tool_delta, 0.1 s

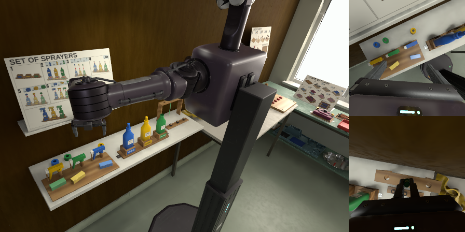R 73 692 1372, -28 95 16, 51 0 86, 14. L -309 641 785, -7 97 25, 97 0 26, 110. Base. Camera 1691, 7 53 84, 99 -13 0

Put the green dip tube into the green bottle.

R516500453500500500487 L500500500 B500500500
